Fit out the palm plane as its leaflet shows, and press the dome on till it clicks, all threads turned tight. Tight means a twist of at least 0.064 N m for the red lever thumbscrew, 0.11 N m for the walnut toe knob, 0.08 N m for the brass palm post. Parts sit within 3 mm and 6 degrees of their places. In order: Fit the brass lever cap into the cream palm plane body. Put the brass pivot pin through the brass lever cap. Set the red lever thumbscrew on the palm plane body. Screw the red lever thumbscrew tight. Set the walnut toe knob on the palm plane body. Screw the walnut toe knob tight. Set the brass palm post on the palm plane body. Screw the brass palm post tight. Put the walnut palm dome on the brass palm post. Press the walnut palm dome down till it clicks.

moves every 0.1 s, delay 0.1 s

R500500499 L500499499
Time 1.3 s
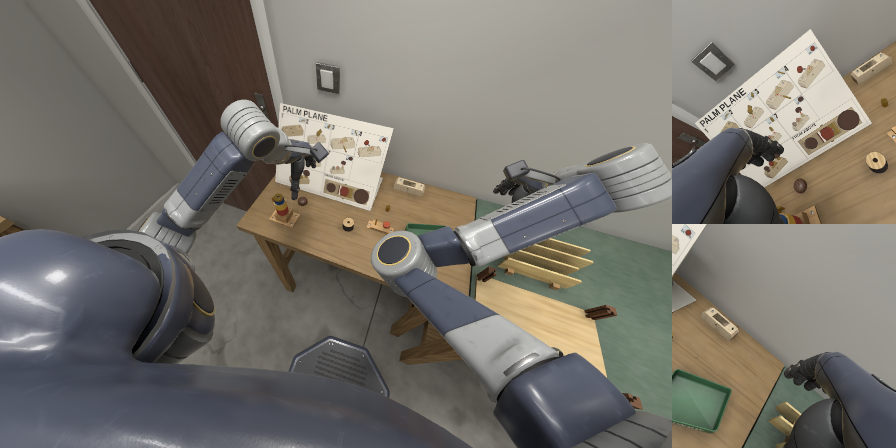C556 R596600331500600500531500595096t515488623i521606624m504606625r487607622l472604602e529589291 L478601357500600500469500405096t515512623i521394624m504394625r487393622l472396602e412596308 E517556

B502503501
B508512505
R500499499 B515525510
L497502503 B521536514
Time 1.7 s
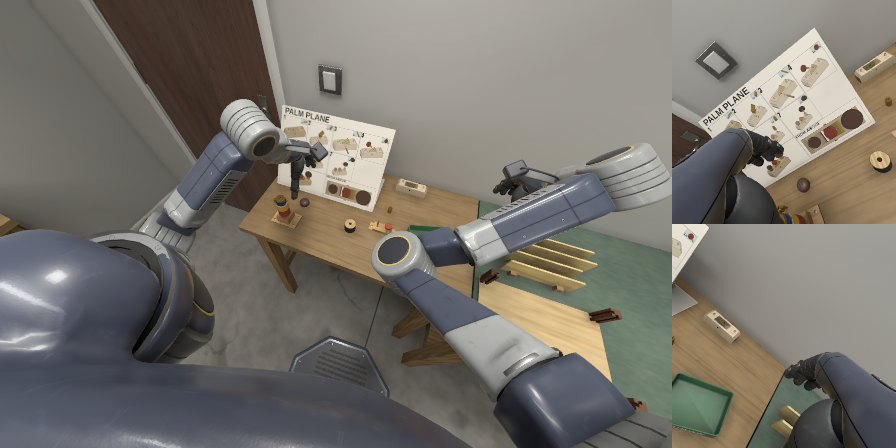C556 R596600332499600500531500595096t515488623i521606624m504606625r487607622l472604602e527589294 L478600358499600500469500405096t515512623i521394624m504394625r487393622l472396602e409596311 E517556

B525544518
R494499503 B529549520
B530552521
L501498496 B529550520
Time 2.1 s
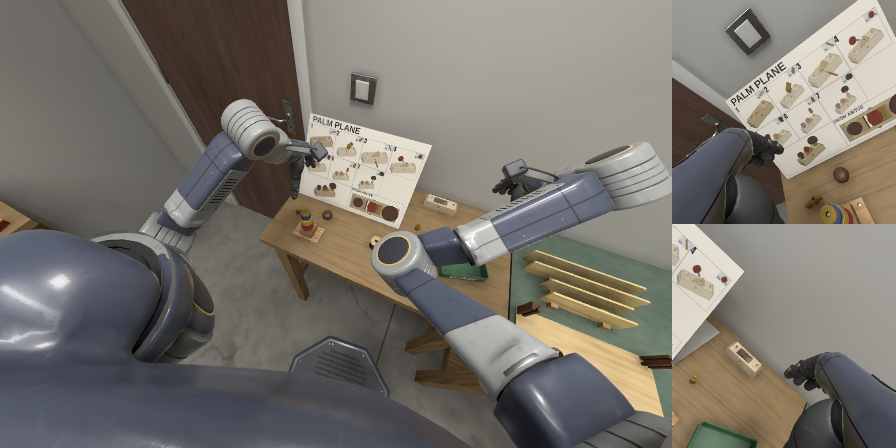C557 R596600331500600499531500595096t515488623i521606624m504606625r487607622l472604602e529589291 L479602357500600500469500405096t515512623i521394624m504394625r487393622l472396602e412596308 E517556

B526545518
B523538515
B517529512
B510518507
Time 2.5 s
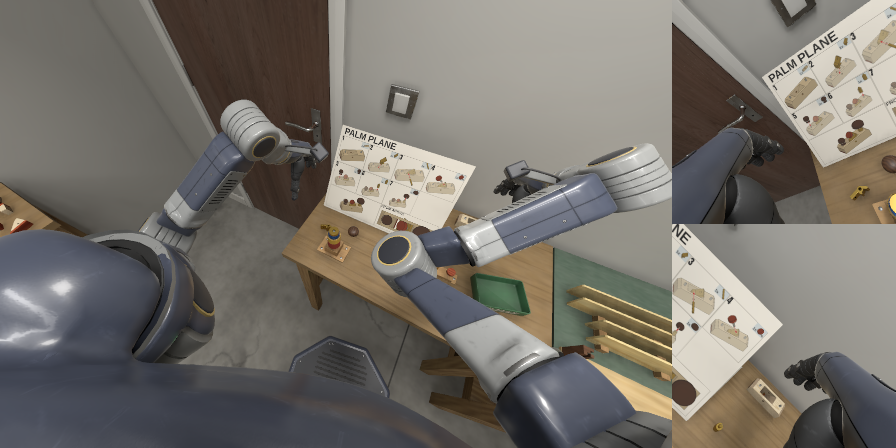C557 R597600330501600499531500595096t515488623i521606624m504606625r487607622l472604602e530589290 L479602356500600500469500405096t515512623i521394624m504394625r487393622l472396602e413596307 E517556

hold
hold
hold
hold
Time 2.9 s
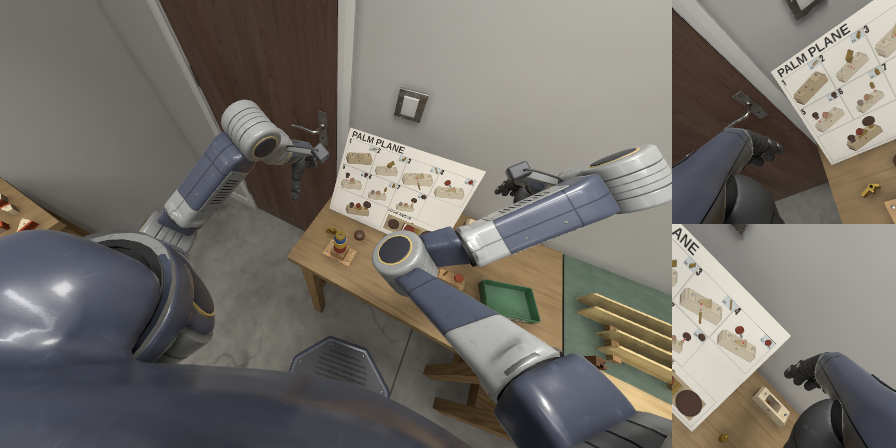C556 R597600330500600500531500595096t515488623i521606624m504606625r487607622l472604602e529589292 L479601357500600500469500405096t515512623i521394624m504394625r487393622l472396602e411596309 E517556

hold
hold
hold
hold
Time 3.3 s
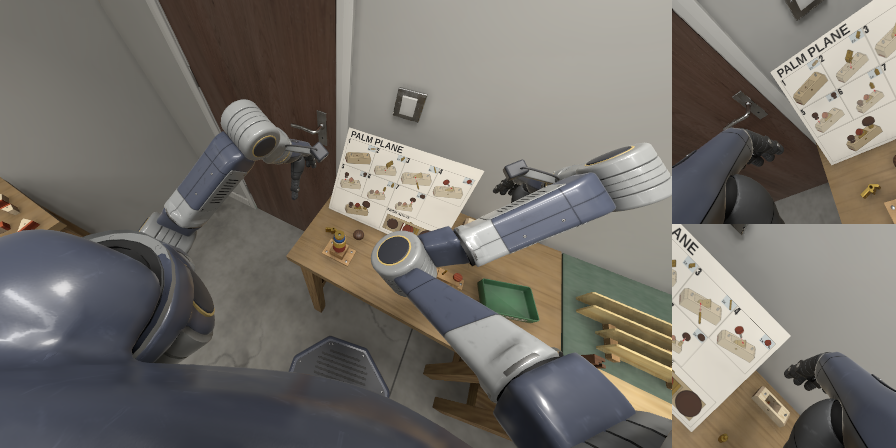C556 R596600331500600499531500595096t515488623i521606624m504606625r487607622l472604602e529589291 L479601357500600500469500405096t515512623i521394624m504394625r487393622l472396602e412596308 E517556

hold
hold
R501501499 L501500499
R500505500e500505500 L500505500e500505501
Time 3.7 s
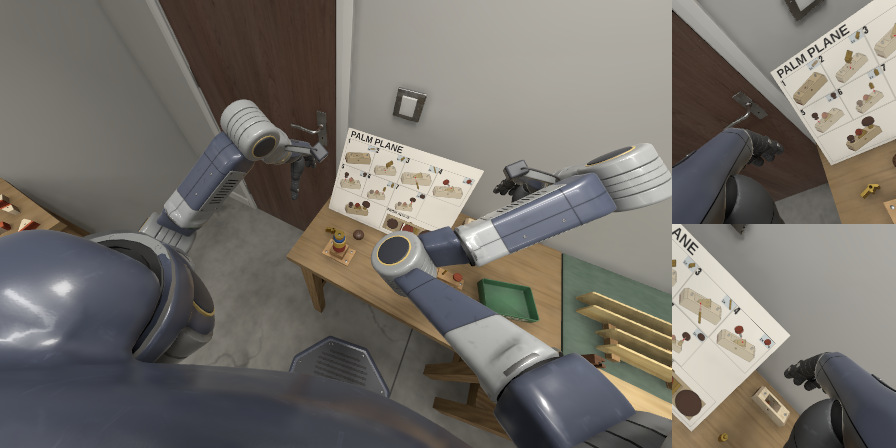C556 R596601331500600500531500595096t515488623i521606624m504606625r487607622l472604602e529589291 L478601357500600500469500405096t515512623i521394624m504394625r487393622l472396602e411596308 E517556

R500512499e500513500 L500513499e500513501
R500520498e500520500 L500520498e500520500
R500525498e500524498 L500524498e501524498
R501525499e500524498 L500524499e501524497
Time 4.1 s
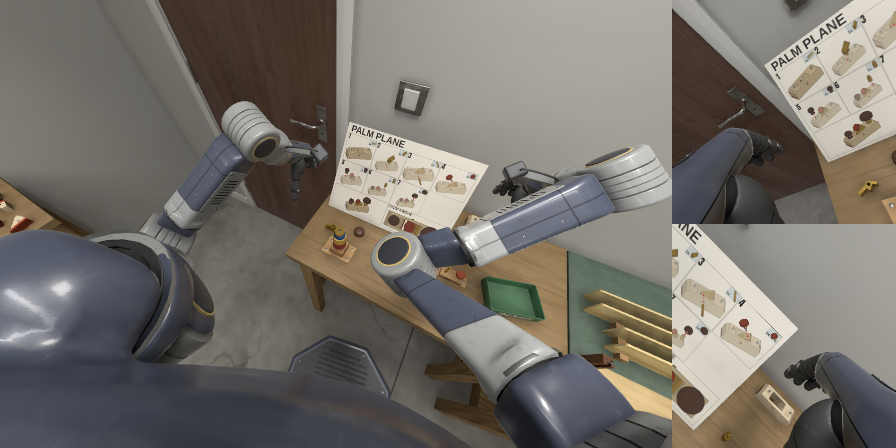C556 R596602331500600500531500595096t515488623i521606624m504606625r487607622l472604602e529590291 L478603357500600500469500405096t515512623i521394624m504394625r487393622l472396602e412597307 E517556

R501521499e500521500 L501520499e501521500
R500519499e500519501 L501519499e500519501
R500519499e500520500 L500519499e500520501
R501519499e501520500 L500519499e500520500
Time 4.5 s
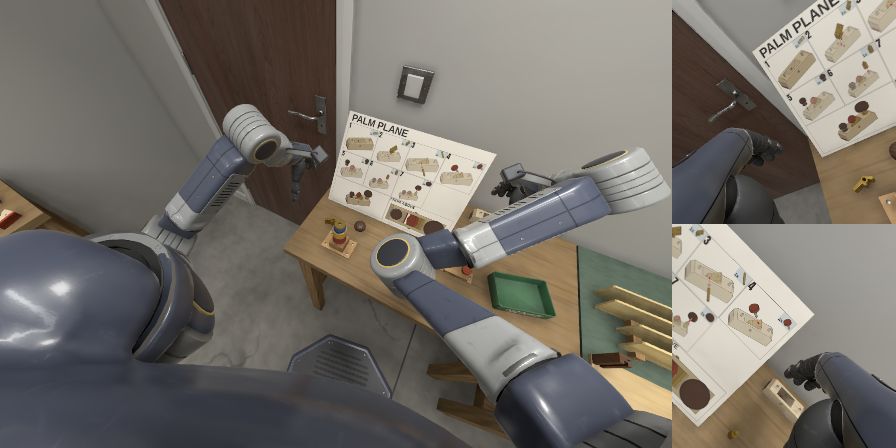C556 R596602331500600500531500595096t515488623i521606624m504606625r487607622l472604602e529589290 L478603357500600500469500405096t515512623i521394624m504394625r487393622l472396602e412596307 E517556

R501517498e501519501 L501517498e501518501
R500512498e501515503 L501512498e500514505
Le500507505
L500500499
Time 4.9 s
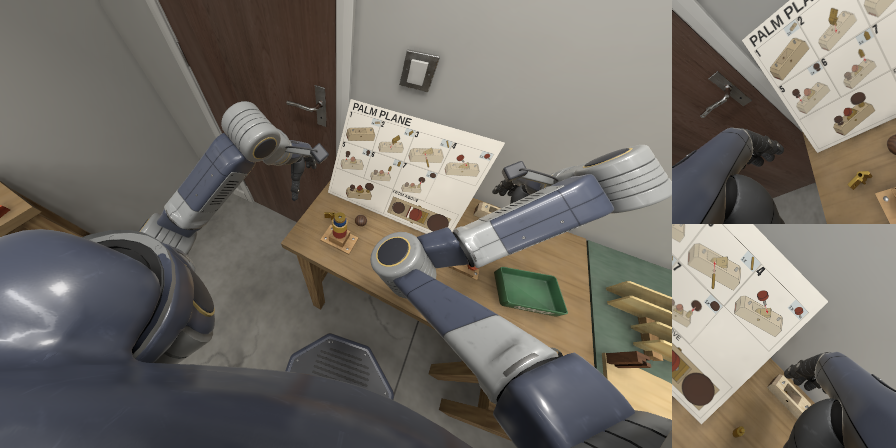C556 R596600331500600500531500595096t515488623i521606624m504606625r487607622l472604602e529589291 L478601357500600500469500405096t515512623i521394624m504394625r487393622l472396602e411596308 E517556

hold
hold
hold
E497499
E479492
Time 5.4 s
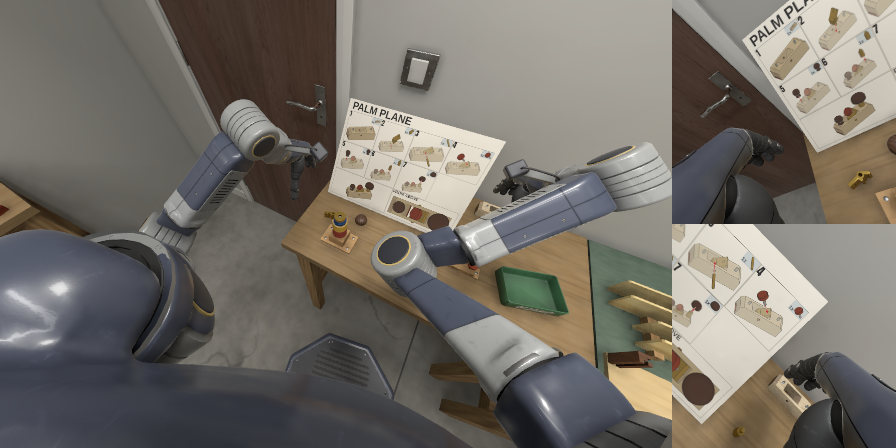C556 R596600331500600500530500595096t515488623i521606624m504606625r487607622l472604602e529589291 L478601357500600500470500405096t515512623i521394624m504394625r487393622l472396602e411596308 E517556

R501500499 E449480
E417467
E397460
E396459
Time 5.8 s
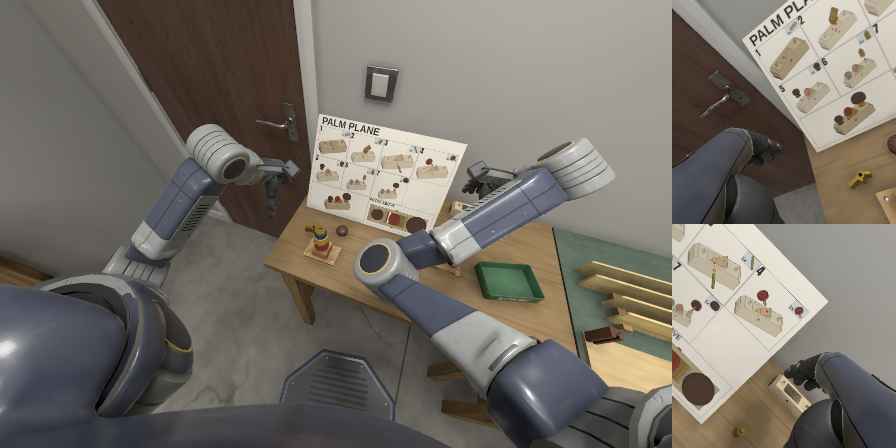C551 R571602350500600500507500600096t515488623i521606624m504606625r487607622l472604602e515591295 L450603347500600500493500400096t515512623i521394624m504394625r487393622l472396602e397598284 E504551

E415467
E448480
hold
hold
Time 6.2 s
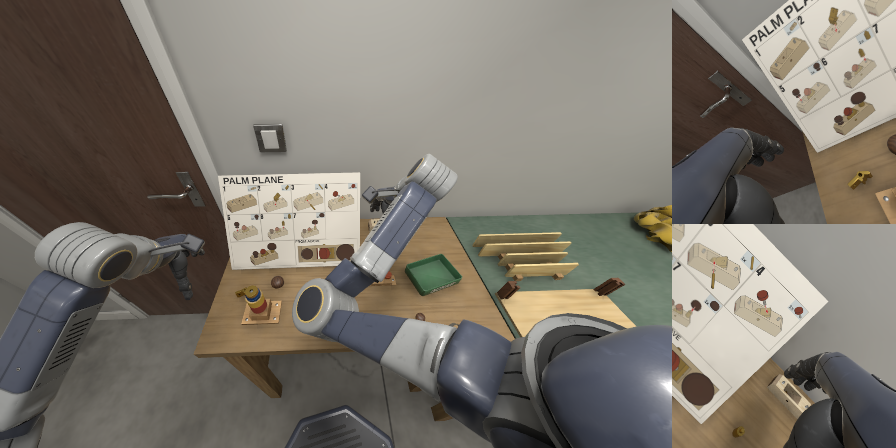C543 R527604365500600500473500596096t515488623i521606624m504606625r487607622l472604602e493593295 L414605322500600500527500404096t515512623i521394624m504394625r487393622l472396602e385600244 E484543

hold
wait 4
Rr500498500
Ri501500500m501500500r500475500l501490505
Ri502500500m502500500r501445484l504460505
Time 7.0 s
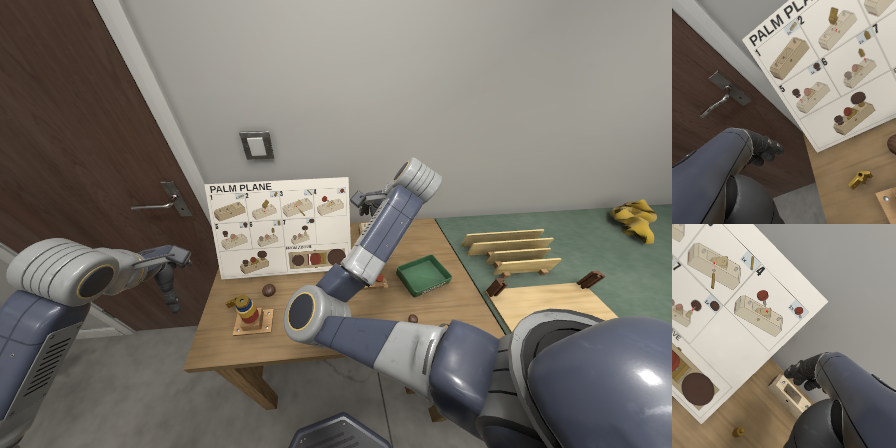C543 R525604365500600500472500596096t515488623i521606624m504606625r487605622l472604602e492593295 L413605320500600500528500404096t515512623i521394624m504394625r487393622l472396602e385600242 E483543

Ri502500500r502441459l507438483
Rr502462446l506448457
Rr501487462l503476456
Rr501499484l500498473
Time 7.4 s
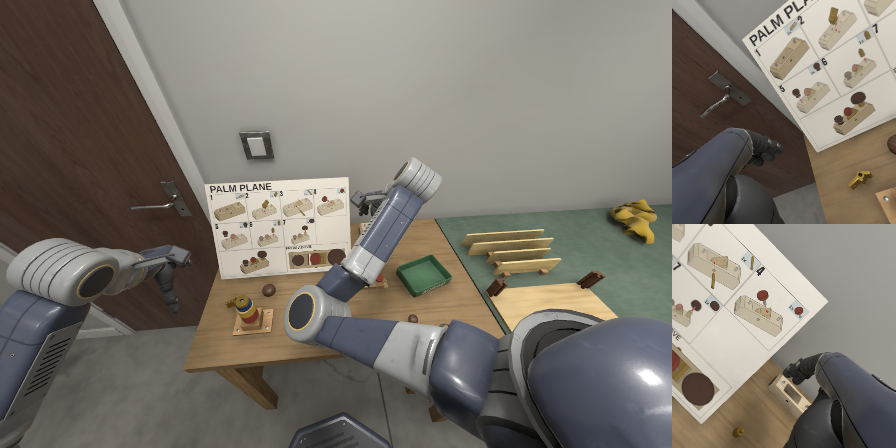C543 R525604365500600500472500596096t515488623i523606624m506606625r489540575l479538577e492593295 L413605320500600500528500404096t515512623i521394624m504394625r487393622l472396602e385600242 E483543

Rl500500493
Rr500500499l501500498
Rr500500499l501500498 Li499500500m500508500r500503501
Rl501500498 Li497500500m500530494r500525500l501510505
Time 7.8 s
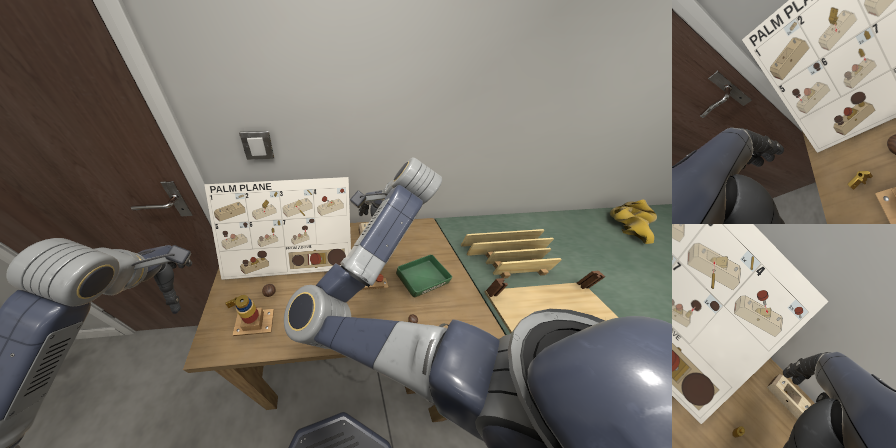C543 R525604365500600500472500596096t515488623i523606624m506606625r490540567l479538561e492593295 L413605320500600500528500404096t515512623i521394624m504395625r487394622l472396602e385600242 E483543

Rl500500499 Li495500500m501553474r501555484l504540505
Li495500500m502551453r502559458l507562483
Lm502530457r502538446l506552457
Lm501509475r502512462l503524456
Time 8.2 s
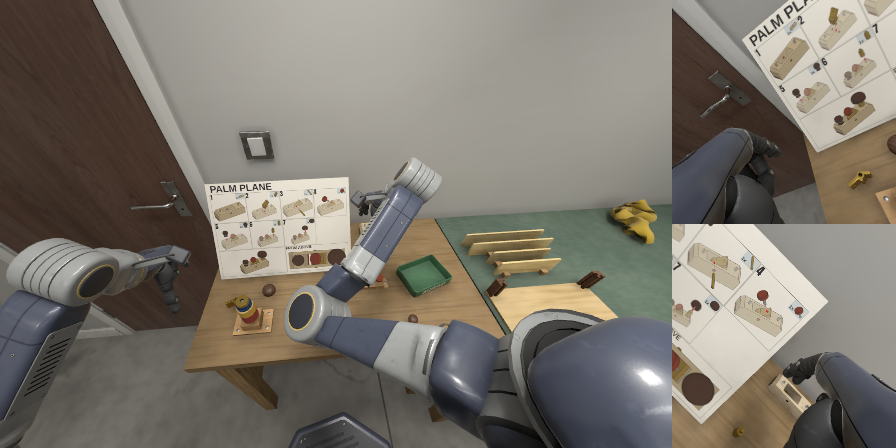C543 R525604365500600500472500596096t515488623i523606624m506606625r490540566l479538560e492593295 L413605320500600500528500404072t515512623i515395624m506456578r489460575l479462577e385600242 E483543

Ll500502473
Ll500500493
Lr500500499l501500498
Ll501500498
Ll500500498
Ll500500499
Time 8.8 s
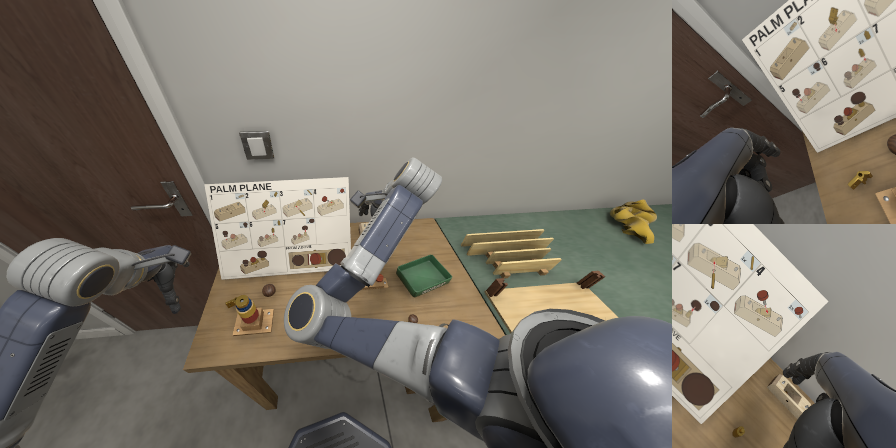C543 R525604365500600500472500596096t515488623i523606624m506606625r490540566l479538560e492593295 L413605320500600500528500404072t515512623i515395624m506456575r490460567l479461560e385600242 E483543

hold
Ll500499500
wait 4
L502499499
L502498498
hold
L501499499
hold
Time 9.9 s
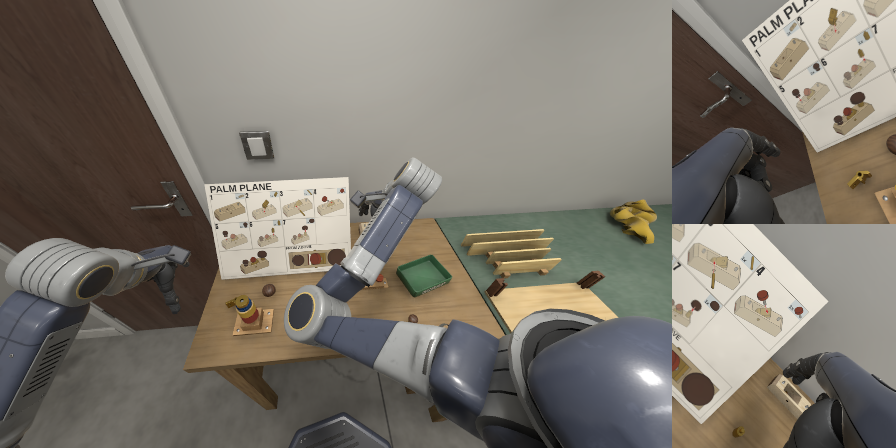C543 R525604365500600500472500596096t515488623i523606624m506606625r490540566l479538560e492593295 L413605320500600500528500404072t515512623i515395624m506456575r490460567l479461560e385600243 E483543

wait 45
R504503503500500502500t500507501i501489501m500492500 L502502500500504500500t500493502i500513502
R509508509499501504500t500512501i501485501m500488500 L503504501500510500500t500488502i500517502
R516515518498503508500t500512501i500487500m500488500 L503507502500518500500t500489501i500515501
R522522527498504513500t500513500i500489500m500488500 L504510503500525500500t500489500i500511500
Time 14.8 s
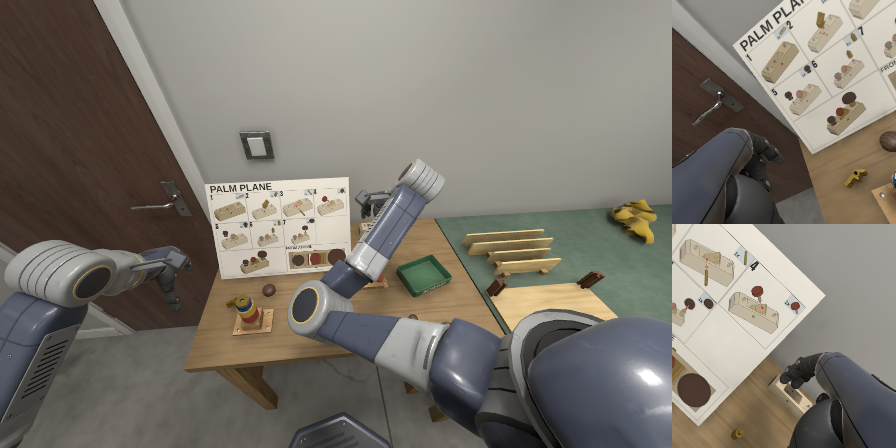C543 R529609372491600498474500597077t515500624i524590625m506594625r490540566l479538560e495592299 L414608321500600500508500400051t515501625i515412626m506456575r490460567l479461560e385601240 E483543

R526527533498505517500t500512500i500495500m500488500 L505512503500530500500t500491500i500511500
R529530536497506519500t500506500i500494500m500489500 L505512503501533500500t500490500i500511500
R531531537497506519500t500505500i500495500m500495500e536489535 L504512503501534500500t500490500i500511500e498498496
R531531537498506519500t500504500i500498500l500501499e542490533 L504511503500534500500t500491500i500512500
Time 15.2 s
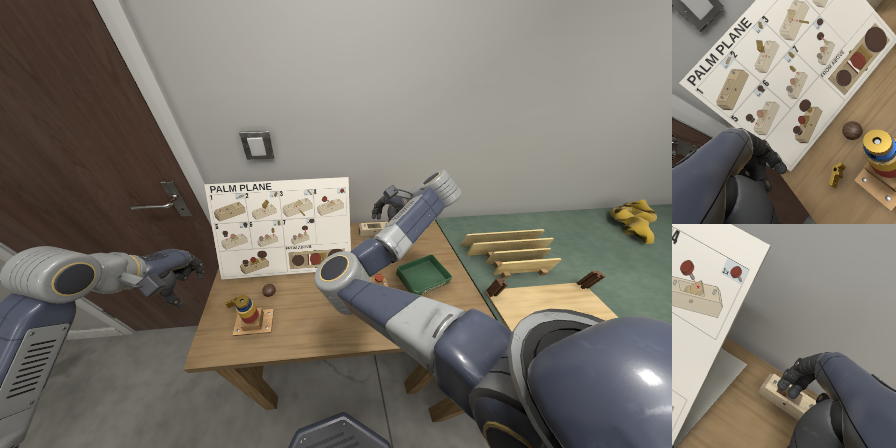C543 R539621385467594495481499598059t515509624i524583625m506583625r490540566l479538560e508588314 L415613323500600500465500406035t515490625i515424626m506456575r490460567l479461560e385603236 E483543

R530531536498506519500t501515499i499494500m500495499r500500498l500501498e549493529 L504511503500533500500t500491500i500512500
R529531536498506519500t500502500i500498500m500498500r500501500l500501500e556495525 L504512503501533500500t500491500i500506500
R527529534498506517500t500511499i500493500m500493499r500500498l500500499 L504512503501534500500t500490500i500505500
R524525529498505514500t499494500i500502500m501502500r500500501l500500501 L505512503500534500500t500489500
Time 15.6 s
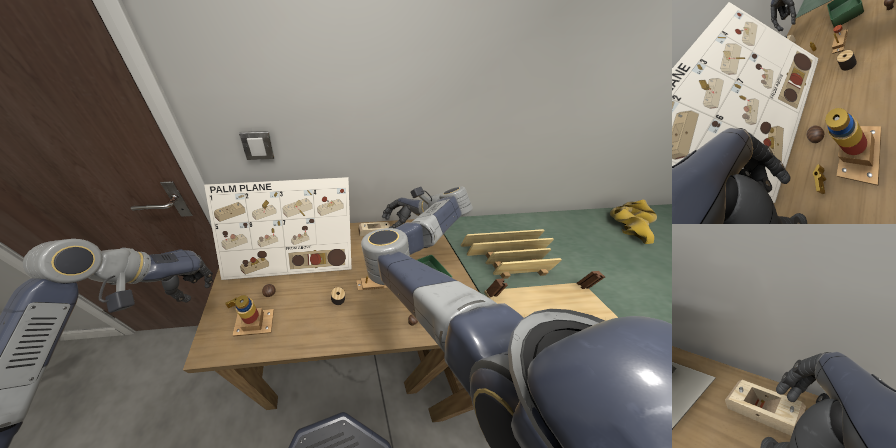C543 R551636403439579494490500600044t515519624i524578625m506578625r490540565l478539559e532586325 L417619324500600500419500441017t515478625i515434626m506456574r490460567l479461560e384600241 E483543

R517517520499503509500 L504511503500534500500t500497499i500506499m500500499r500500499l500500499
R510510511500502505500i500504500 L503512503500534500500t500497499i500501499m500500499
R504504504500502502500 L503512502500534500500t500497500m501500500
R500501500 L503512502501534500500m500500501
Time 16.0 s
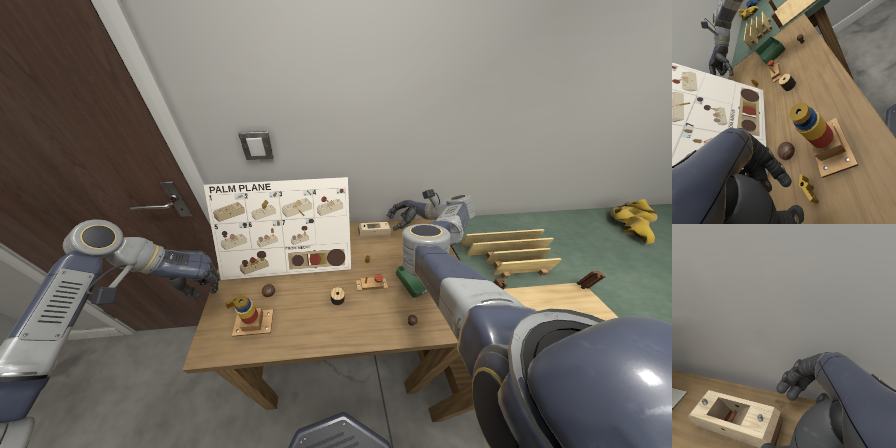C543 R555640407433574495493500600054t515512624i523581625m507581625r490540566l478539560e547586326 L419625326500600500401500489011t515472624i516437625m507456574r490460566l478461559e385595253 E483543

L503512503501533500500e505484531
L503512503500533500500
L504512503500534500500
L505512503500534500500e512480532
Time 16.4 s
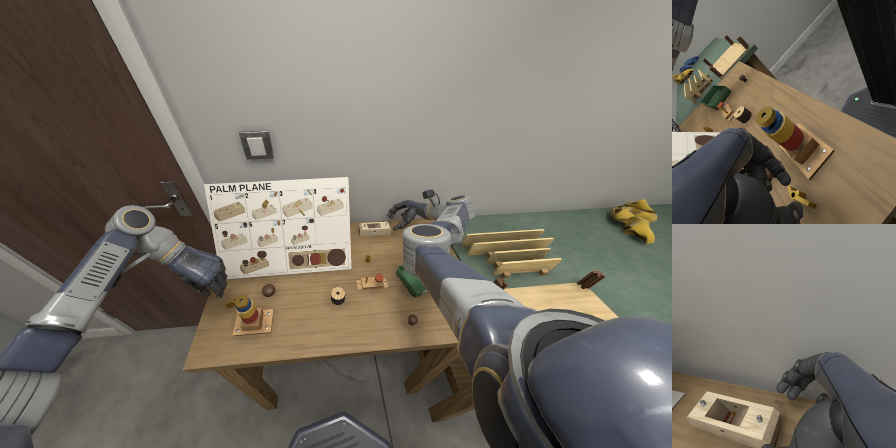C543 R555640407433574496493500600054t515512624i523581625m507581625r490540566l478539560e546586326 L420630328501600500406501534009t515471625i516436625m506456575r490460566l478461559e389589266 E483543

L504512503500534501500e512476531
L503511503501533501500e514476530
L503511502501531500500e516481527
L503511502500528500500
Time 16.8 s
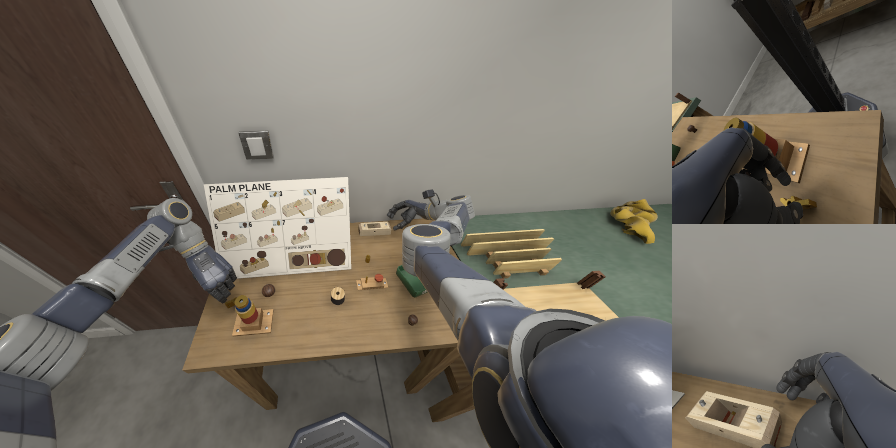C543 R555640407433574496493500600054t515512624i523581625m507581625r490540566l478539560e546586326 L421635329500600500434500575009t515471625i516436625m506456575r490460566l478461559e394580278 E483543

L502508502500521500500
L502505501500513500500
L501503499500506500500
hold
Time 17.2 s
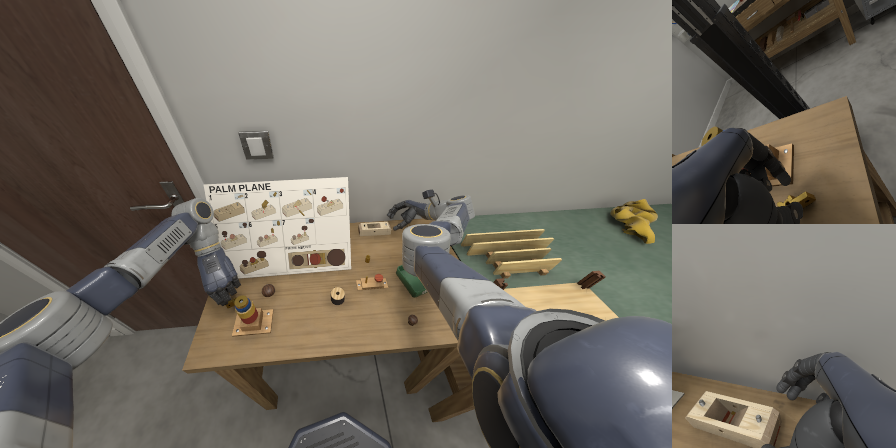C543 R555640407433574495493500600054t515512624i523581625m507581625r490540566l478539560e546586326 L422638330500600499453501588009t515471625i516436625m506456575r490460566l478461559e399579282 E483543

hold
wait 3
L499500498
R499498498
hold
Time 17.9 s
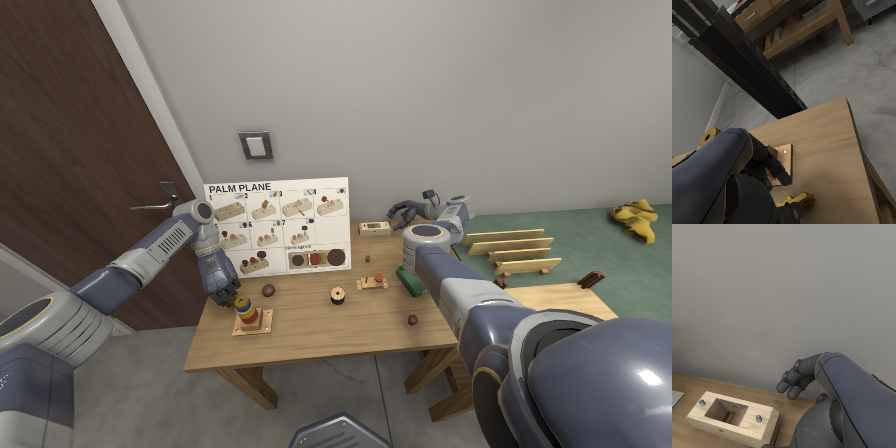C543 R555639407433574495493500600054t515512624i523581625m507581625r490540566l478539560e546586326 L422638330500600500452500588009t515471625i516436625m506456575r490460566l478461559e399579282 E483543

R500499498
L500499499
hold
Re503505498
Re504512495
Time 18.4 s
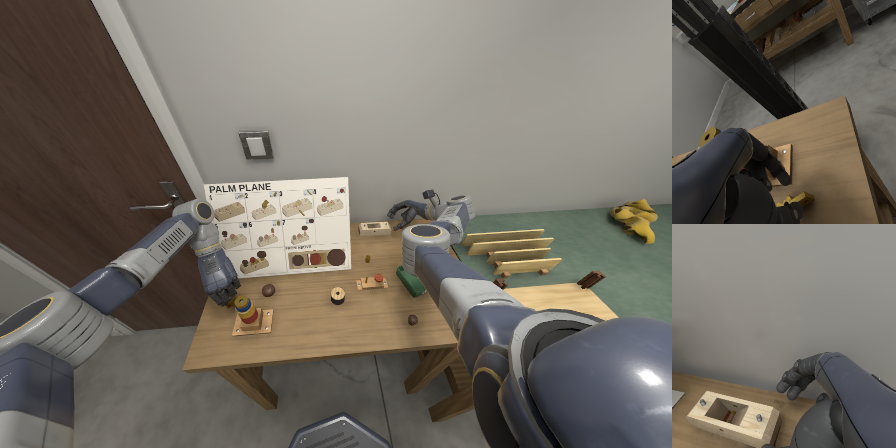C543 R555639407433574496493500600054t515512624i523581625m507581625r490540566l478539560e546587325 L422638330500600500452500588009t515471625i516436625m506456575r490460566l478461559e399579282 E483543

Re505514493
Re506514493
Re507513493
Re508513493
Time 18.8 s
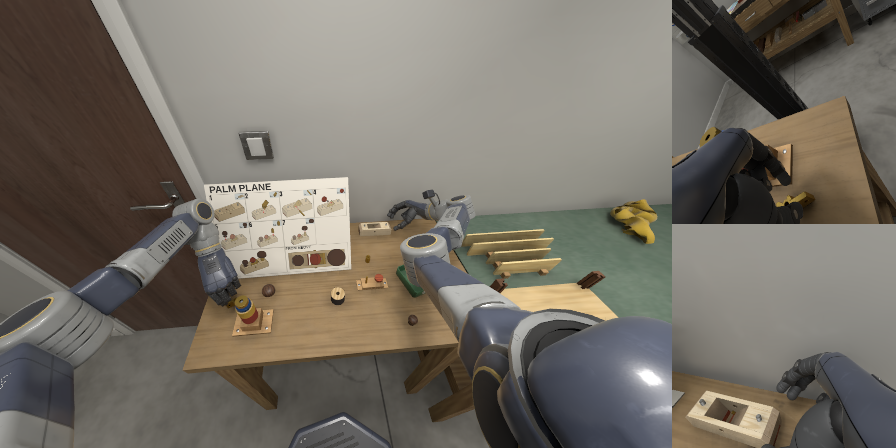C543 R555640407434575495493500600054t515512624i523581625m507581625r490540566l478539560e548593322 L422638330500600500452500588009t515471625i516436625m506456575r490460566l478461559e399579283 E483543

Re509512493
Re510511493
Re510509493
Re511508493
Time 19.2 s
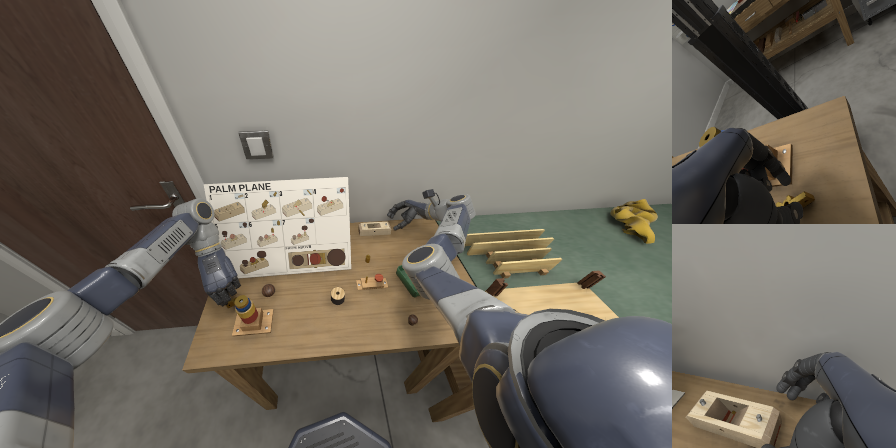C543 R555639407434575495493500600054t515512624i523581625m507581625r490540566l478539560e551598319 L422638330500600500452500588009t515471625i516436625m506456575r490460566l478461559e399579282 E483543

Re512508493
Re512507493
Re512506494
hold
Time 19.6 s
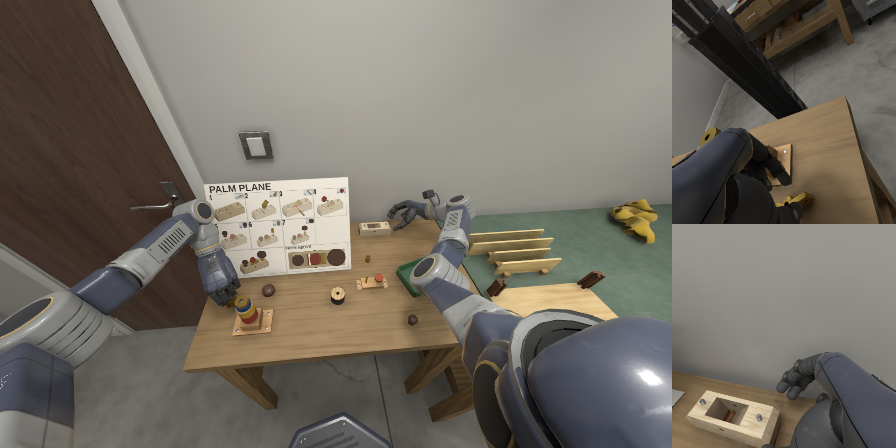C543 R555640407434575495493500600054t515512624i523581625m507581625r490540566l478539560e556602316 L422638330500600500452500588009t515471625i516436625m506456575r490460566l478461559e399579283 E483543

hold
hold
hold
R497501498t500502500 L500503498t500498499i500499500
R494504498501500500500t501509500i500496500m499497500r500500499l501500499 L500507498t500494498i500503499m500500499
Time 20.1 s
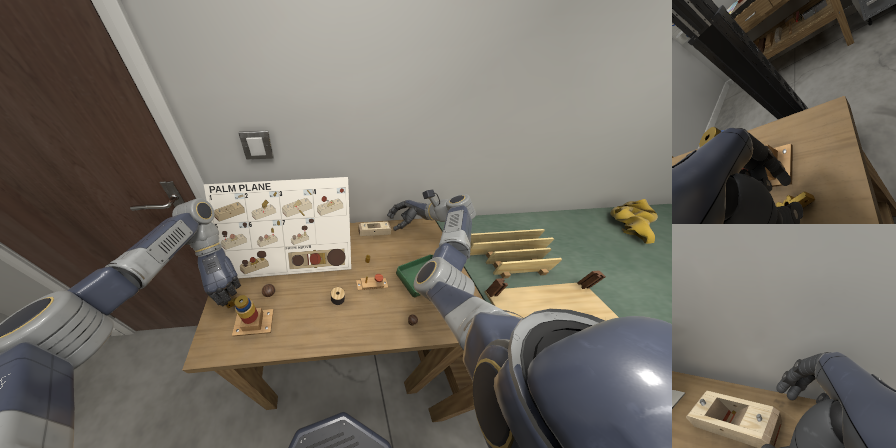C543 R555640407433574495493500600054t515512624i523581625m507581625r490540566l478539560e557602315 L422638330500600500452500588009t515471625i516436625m506456575r490460566l478461559e399579282 E483543

R490508498t500503500i500497500r499500500l501500500 L500512498t500498500i500501501
R488511498t501508500i500496500m500496500r500500499l500500499 L500516498t500498500i500501500
R488511497t501516497i499491499m500492499r500500497l500500497 L500516498t500494499i500505499m500500498r500500498l501500499
R490509498t500498500i500499500m500499500r500500501l500499500 L500513498501500500500t500501500i500501500m500500501r500500501l501500500
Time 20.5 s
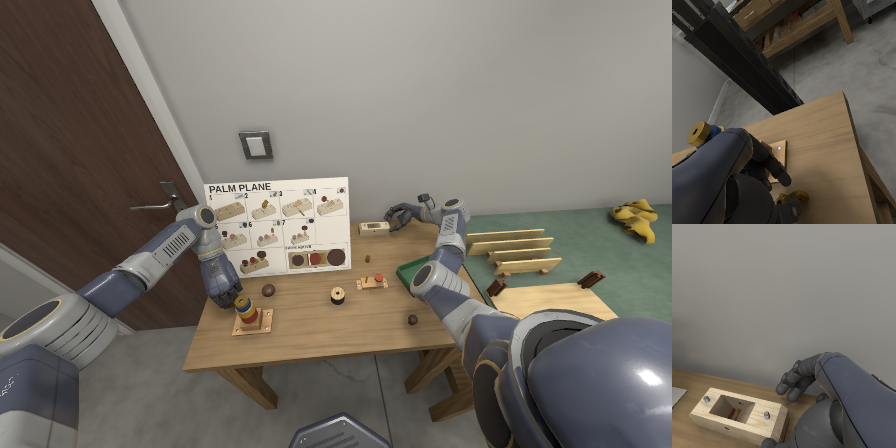C543 R551644407433574496493500600043t515519624i523577625m506578625r490540565l479539559e554605314 L422644330500600499452501588005t515467624i516438625m506456574r490460566l478461559e401582283 E483543

R493506498i500502500l500500501 L500509498m500500501r500500501
R495504498t500501500i500498500m500499500r500500502 L499505499t500500501i500500501l500500501
R498501499t501521496i500489498m500490498r500501498l501501499 L500502499t500497501i500504501
Rt503535489i499482496m500484495r500500497l501500497
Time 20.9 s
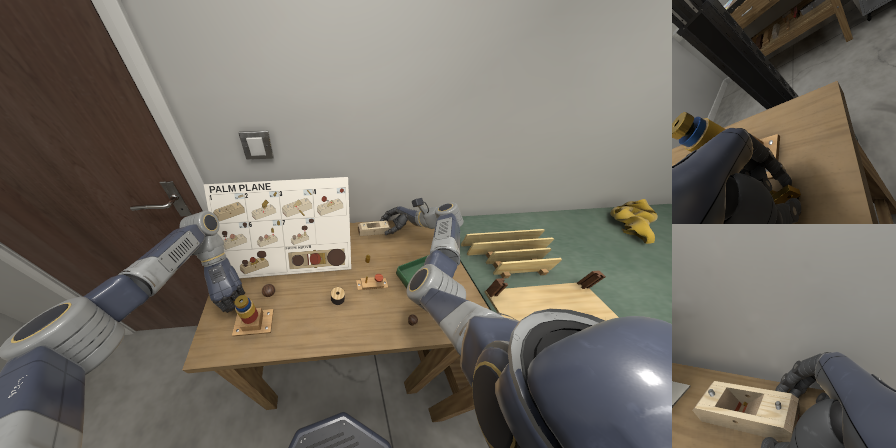C543 R548647407433574496493500600039t515521624i523575625m506576625r490540566l478539559e553606313 L422648330500600500452500588003t515466624i516439626m506456574r490460566l479461559e401583282 E483543

Rt500499500i500499500m500500501r500500501l500500501 Lt500495500i501506500
Rt501512498i499492499m500494499r500499500l500499500 Lt500494499i501507499
Rt502526492i498485497m499487496r500501498l500501498 Li501506499
Rt503535487i498482495m499483494r500500497l501501497 Li501505498
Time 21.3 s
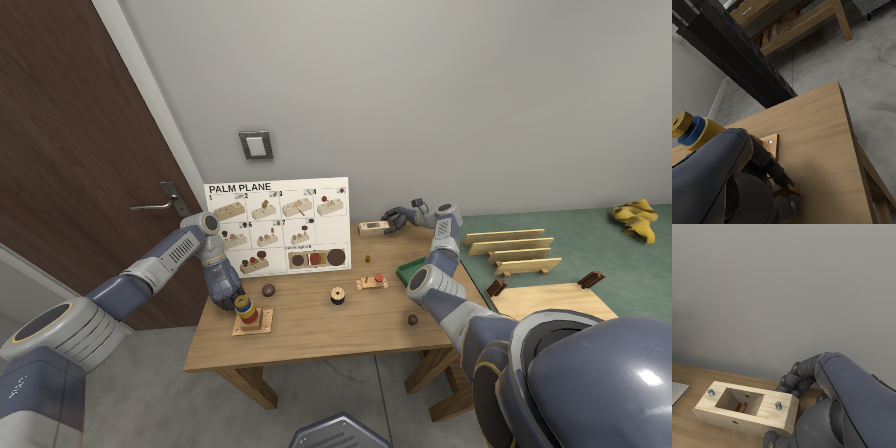C543 R548647407433574496493499600033t516524624i523573625m506573625r490540565l478539558e553606313 L422648330500600500452500588000t515462625i516444626m506456574r490460566l479461560e401583282 E483543

Rr500500497 L499500499500501500500t500491497i501510496m500500498r500500498l500500498
Rt504535486i498480495m500482494r500500497l501501498 Lt501486495i502514495m500500497r500500497
Rl500500498 Li502513495m500500497l501500497
Rr500500497l500500498 Li502514495m500500497r500500497
